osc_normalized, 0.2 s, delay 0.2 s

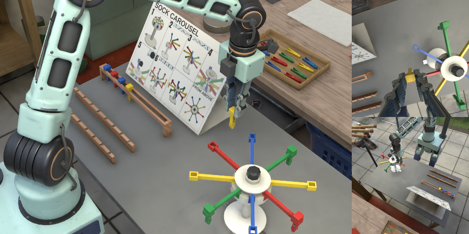R 519 -52 296, -1 0 -100, 4 -100 0, 20. Base. Camera -121 -688 1152, 41 57 -71, 82 -58 0

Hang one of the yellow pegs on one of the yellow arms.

[0.081, -0.284, 0.025, 0.008, 0.007, -0.275, 1.00, 0.000, 0.000, 0.000]
